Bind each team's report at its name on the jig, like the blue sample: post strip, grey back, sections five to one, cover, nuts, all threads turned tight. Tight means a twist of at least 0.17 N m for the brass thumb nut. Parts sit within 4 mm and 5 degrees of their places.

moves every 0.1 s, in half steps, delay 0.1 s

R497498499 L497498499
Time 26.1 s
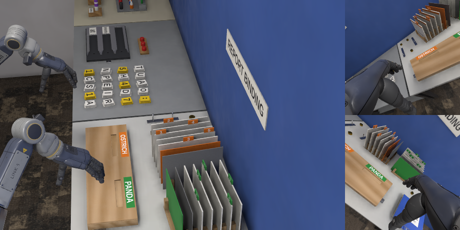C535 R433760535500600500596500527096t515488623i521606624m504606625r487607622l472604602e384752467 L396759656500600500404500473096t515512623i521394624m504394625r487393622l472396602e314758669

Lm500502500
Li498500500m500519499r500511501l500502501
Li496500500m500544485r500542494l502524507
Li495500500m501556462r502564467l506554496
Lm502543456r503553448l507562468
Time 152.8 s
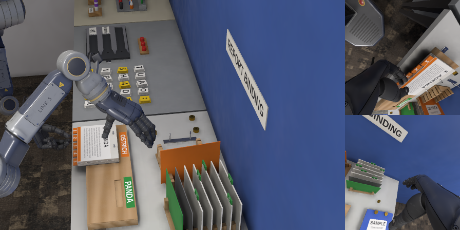C535 R473705514500600500599500489096t515488623i521606624m504606625r487607622l472604602e402696469 L402799631599510486511401504010t515466624i523441626m507441625r490457556l478458551e334710682

L556466464487458511500m499499501l500501503
L585462459485458510500r500500504l500500503
L599462456482462509500r500500502l500500502
L602462459479468508500r500500502
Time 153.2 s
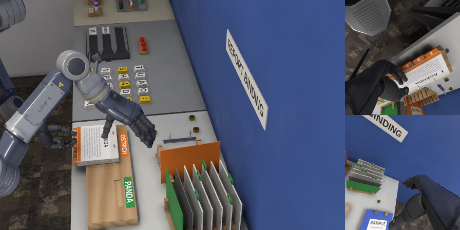C535 R473705514500600500599500489096t515488623i521606624m504606625r487607622l472604602e402696469 L412793625598516515514402516011t515466624i523440625m506440625r490459563l478460556e326717669

L604464463477470507500t500501500
L605464464477472507500r500500502l501500501
L605464464477474507500r500501501
L606464466477476507500
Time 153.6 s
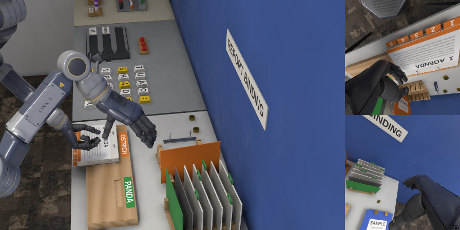C535 R473705514500600500599500489096t515488623i521606624m504606625r487607622l472604602e402696469 L436785618590526534513407535012t515466624i523440625m506440625r490459565l478460558e337733655

L606466466474476506500l500501501
L607466468472476507500
L608464470470476508500
L607464473470476506500
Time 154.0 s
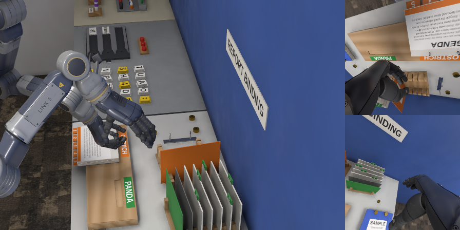C535 R473705513500600500599500489096t515488623i521606624m504606625r487607622l472604602e402696469 L459778610581538544510416554012t515467624i523440625m506440625r490460566l478461559e357744638

L605464473468476507500
L606466475464476509500
L604468476462476509500
L601472480461476510500
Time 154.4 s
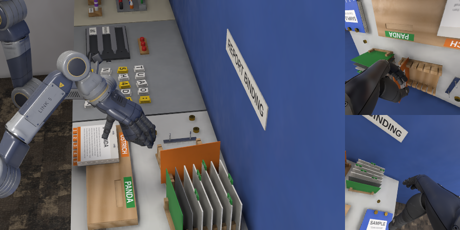C535 R473705513500600500599500489096t515488623i521606624m504606625r487607622l472604602e402696468 L483771604570554547502433574012t515467624i523440625m506440625r490460566l478461559e381745622

L596474482457476512500
L588480484453476514500
L576488487450476516500e585450474
L564498494449476518500
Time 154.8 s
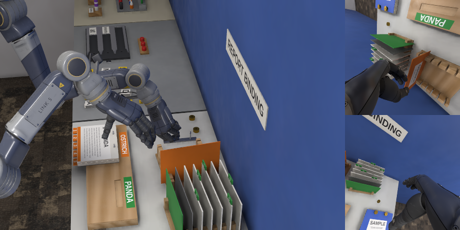C535 R473705513500600500599500489096t515488623i521606624m504606625r487607622l472604602e402696468 L504767599555574538492459591012t515467624i523440625m506440625r490460566l478461559e404737614

L546508498450476520500
L530512501457480517500
L512514503467486514500
L502512504478492511500
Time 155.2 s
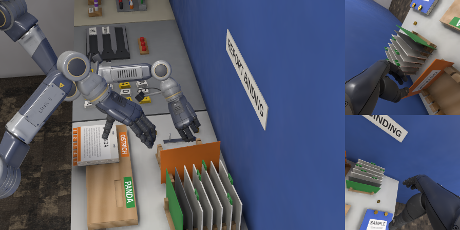C535 R473705513500600500599500489096t515488623i521606624m504606625r487607622l472604602e401696468 L515769597538591516479492597012t515467624i523440625m506440625r490460566l478461559e417728613

hold
L498500501
hold
hold
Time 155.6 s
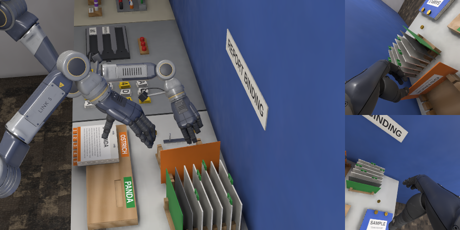C535 R473705514500600500599500489096t515488623i521606624m504606625r487607622l472604602e401696468 L515771597533594508476500597012t515467624i523440625m506440625r490460566l478461559e419726614

hold
hold
L495498504
hold
hold
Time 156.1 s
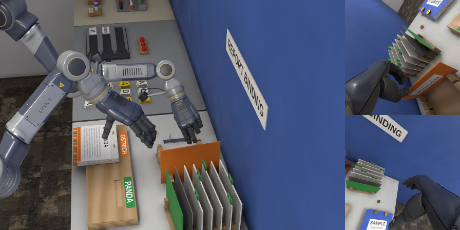C535 R473705513500600500599500489096t515488623i521606624m504606625r487607622l472604602e401696468 L515771597533594508476500597012t515467624i523440625m506440625r490460566l478461559e419726614

hold
L498514501
L499530503
L499534503
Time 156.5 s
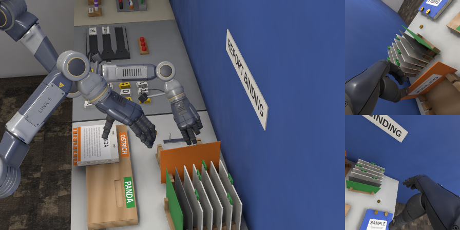C535 R473705513500600500599500489096t515488623i521606624m504606625r487607622l472604602e401696468 L515773597533594508476500597012t515467624i523440625m506440625r490460566l478461559e419726614

L497532504
L497528504
L496520502
L497512499
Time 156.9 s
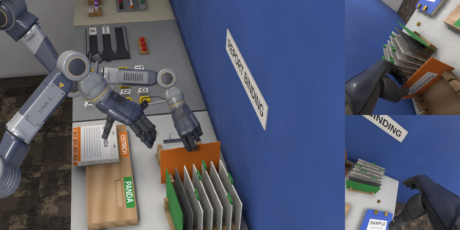C535 R473705513500600500599500489096t515488623i521606624m504606625r487607622l472604602e401696468 L515780598533594509476500597012t515467624i523440625m506440625r490460566l478461559e419727615

L498508501
hold
hold
hold
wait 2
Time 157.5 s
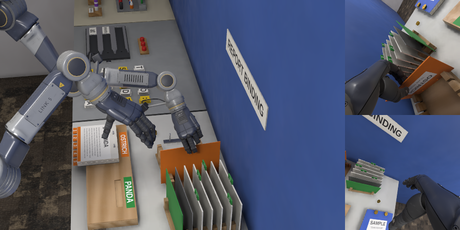C535 R473705513500600500599500489096t515488623i521606624m504606625r487607622l472604602e401696468 L515782598533594508476500597012t515467624i523440625m506440625r490460566l478461559e419727615

L496498500
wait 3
Lt500495500i500504500m500505500
hold
Lm500505500
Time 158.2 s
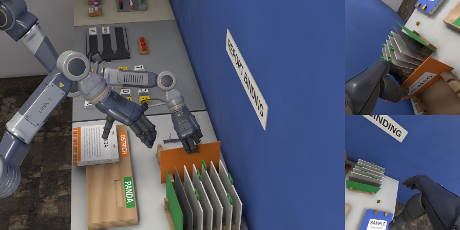C535 R473705513500600500599500489096t515488623i521606624m504606625r487607622l472604602e401696468 L515782597533594509476500597011t515466624i523440625m506441626r490460566l478461559e419727615

Lt500496500i500504500m500505500
Lt500496500i500504500m500505500
Lt500496500
Lt500501500i500504500m500500499
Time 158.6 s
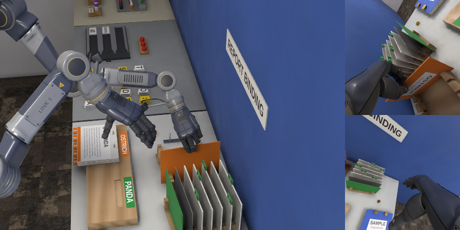C535 R473705513500600500599500489096t515488623i521606624m504606625r487607622l472604602e401696468 L515782597533594508476500597001t515462625i523445625m506446626r490460566l478461559e419727615

Lt500494498i500501500m500504498
Lt501489496i499503499m500506497r500499498l501499498
Lt501484494i499504497m500508496r500500497
Li499505497l501499497
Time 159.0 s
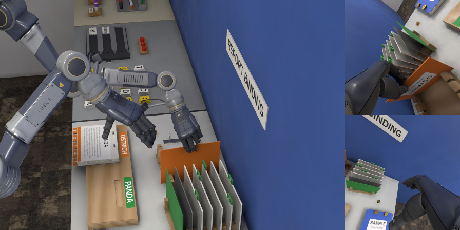C535 R473705513500600500599500489096t515488623i521606624m504606625r487607622l472604602e401696468 L515782597533594509476500597000t515461624i523447625m507447626r490460565l479461558e419727615

Lm499508496r500500497
L498496501t501486495r500500497l500500498
Ll500500498
L496494502r500500497l500500498
L496490502
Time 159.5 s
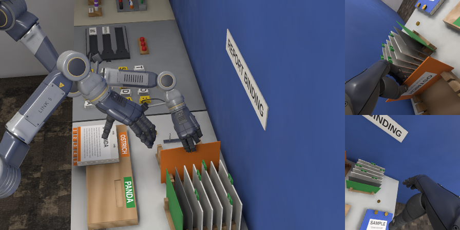C535 R473705513500600500599500489096t515488623i521606624m504606625r487607622l472604602e401696468 L515782597533594508476500597000t515460624i524447624m507447626r490460561l479460555e419727615

L496482502r500499497l500499498
L498470501
L498458501
L496446502r500499498l500499498
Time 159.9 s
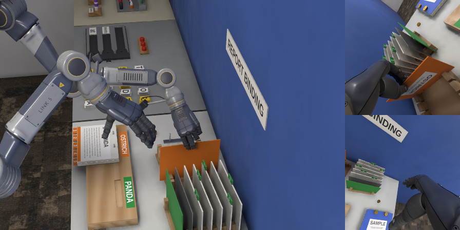C535 R473705513500600500599500489096t515488623i521606624m504606625r487607622l472604602e401696468 L515778597533594509476500597000t515460624i524447624m507447626r490459558l478459553e419727615

L496436502
L498430501
L490438503510498493500r499499499
L474458502527498482500
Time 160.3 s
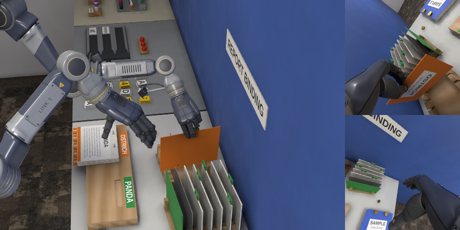C535 R473705513500600500599500489096t515488623i521606624m504606625r487607622l472604602e401696468 L515765597533594508476500597000t516460624i524446625m507448626r490459556l478458551e420726614

L451482504541502475500e438544486
L431496509547508473500e418554496
L414508515549514476500
L406518521549518481500
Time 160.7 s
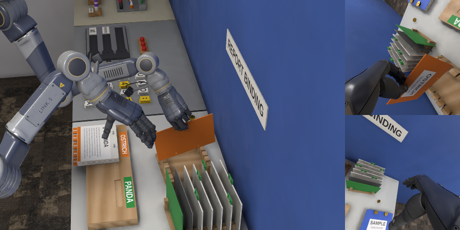C535 R473705513500600500599500489096t515488623i521606624m504606625r487607622l472604602e401696468 L506759599549582531476478595000t516460624i524446625m507448626r489458556l478458551e406735612

L403524525548518484500
L402528528546520484500
L402530528545522487500
L400530528544524490500
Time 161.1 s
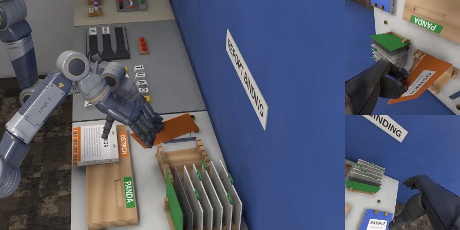C535 R473705513500600500599500489096t515488623i521606624m504606625r487607622l472604602e402696468 L486763605565559549484448584000t516460624i524446625m507448626r489458556l478458551e383745621

L399530531544524490500
L399532534542526491500
L399532534541526493500
L399532536541528493500
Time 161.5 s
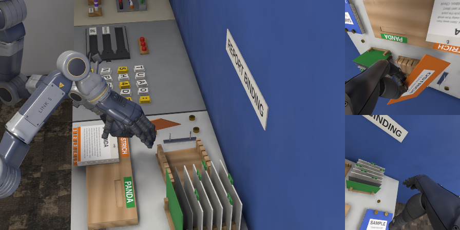C535 R473705513500600500599500489096t515488623i521606624m504606625r487607622l472604602e402696468 L465769611578536551493424565000t516460624i524446625m507448626r489458556l478458551e360745636

L400532537539530494500
L401532539538530495500e428444589
L402532541537532493500
L403532543537534493500
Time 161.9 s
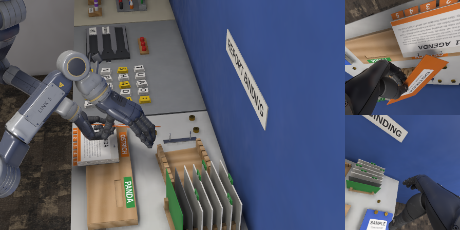C535 R473705513500600500599500489096t515488623i521606624m504606625r487607622l472604602e402696469 L444775618590518540501409540000t516460624i524446625m507448625r489458556l478458551e341735654

L406532544536536496500
L408532545533540495500
L417534545529544495500
L430536543522548496500
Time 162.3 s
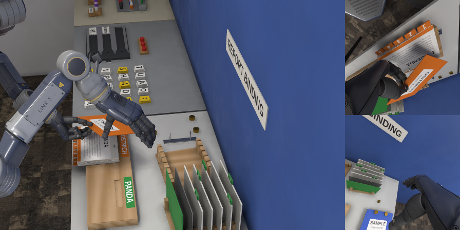C535 R473705514500600500599500489096t515488623i521606624m504606625r487607622l472604602e402696469 L424782627598507516505401514000t516460624i524446625m507448625r489458556l478458551e330718671

L453536536515544499500
L476532525507536501500
L495522512501522502500
L500508504498510501500
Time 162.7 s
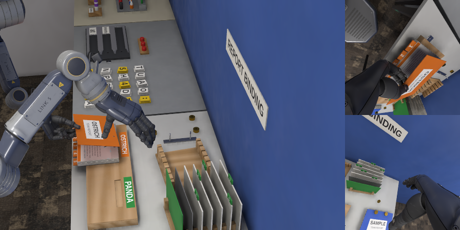C535 R473705514500600500599500489096t515488623i521606624m504606625r487607622l472604602e402696469 L413790633599506484506400501000t516460624i524446625m507448625r489458556l478458551e333707683

hold
hold
hold
L497500499
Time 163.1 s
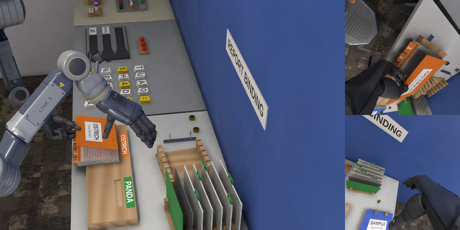C535 R473705514500600500599500489096t515488623i521606624m504606625r487607622l472604602e402696469 L413791634598506480507400501000t516460624i524446625m507448625r489458556l478458551e335706685

L497500499502500499500
L498504501504500500500
L500510500509502500500
L500512500511502499500
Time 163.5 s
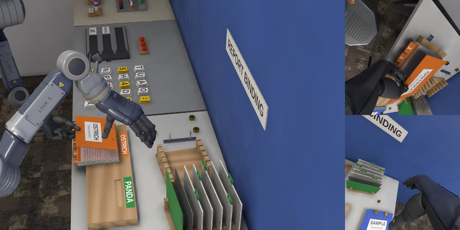C535 R473705514500600500599500489096t515488623i521606624m504606625r487607622l472604602e402696469 L413791633598507480507400500000t516460624i524446625m507448625r489458556l478458551e335706685

L498512501511502499500
L497510499506502499500
L499508498
L498508501
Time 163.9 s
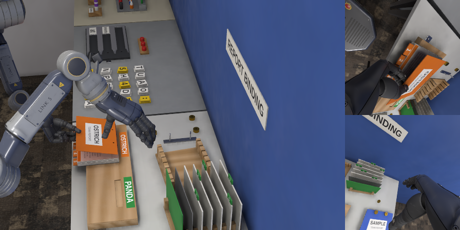C535 R473705514500600500599500489096t515488623i521606624m504606625r487607622l472604602e402696469 L413794633597508479506400493000t516460624i524446625m507448625r489458556l478458551e334709683

L498508501
L499506498
L499506498
L496506502
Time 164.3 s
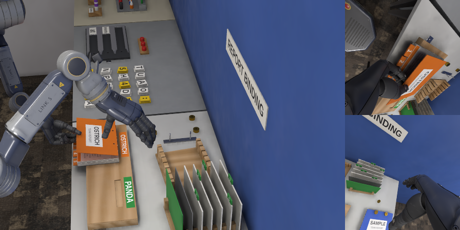C535 R473705514500600500599500489096t515488623i521606624m504606625r487607622l472604602e402696469 L413796633597508479506400493000t516460624i524446625m507448625r489458556l478458551e335710682

L497504504
L498504501
L497504499
L497504499
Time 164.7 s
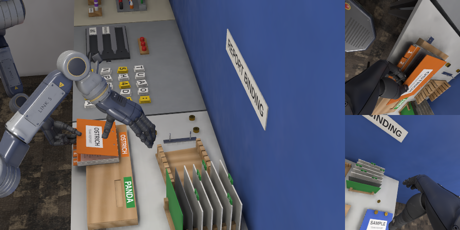C535 R473705514500600500599500489096t515488623i521606624m504606625r487607622l472604602e402696469 L413797633597508479506400493000t516460624i524446625m507448625r489458556l478458551e336711682

hold
hold
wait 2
Lt501489496i499505499m499505498r500499500
Lt500496499i500502500m500502500
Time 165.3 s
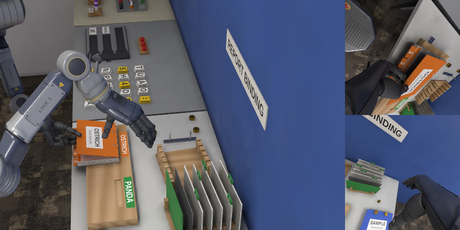C535 R473705514500600500599500489096t515488623i521606624m504606625r487607622l472604602e402696469 L413798633597508479506400493000t516460624i524446625m507448625r489458556l478458551e336711682

L496498500t500501500i500499500m500499500r500501500
Lt500502500i500498500m500498500r500501500
Lt500503499i500496499m500497499
Lt500504500i500496500m500496500
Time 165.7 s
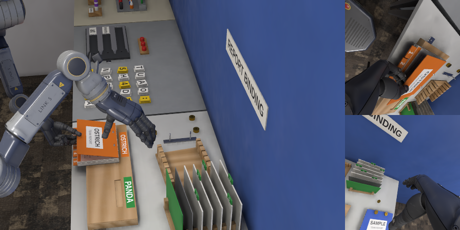C535 R473705514500600500599500489096t515488623i521606624m504606625r487607622l472604602e402696469 L413798633597508479506400493002t516462625i524445625m507447626r490458556l478458551e336711682

Lt499504500i500495500m500494500r500500503l501502502
Lr500501503l500501503
Lr500501507l501502506
Ll500501504
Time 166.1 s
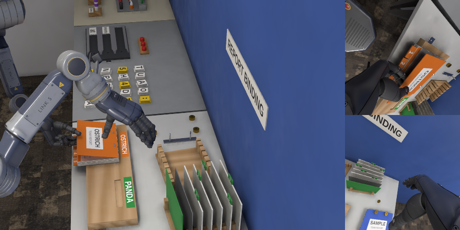C535 R473705514500600500599500489096t515488623i521606624m504606625r487607622l472604602e402696469 L413798633597507479506400493010t516466624i524439625m507442625r490459558l478460553e336711682

Li500501500m500497500
L496500500r500500502l500500502
L490502498m499497500r500500502
L486504498r500500502
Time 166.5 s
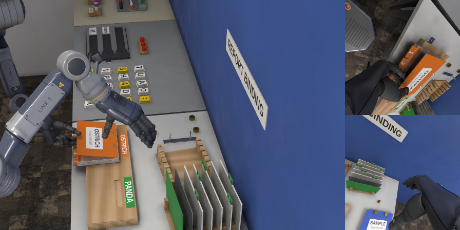C535 R473705514500600500599500489096t515488623i521606624m504606625r487607622l472604602e402696469 L413798633597508479506400493011t515466624i524439625m507441625r490460563l478461557e336711682

L481504498m499497501r500500502l501500501
L474504497m500498501l501500501
L467504496m501500500
L459502493
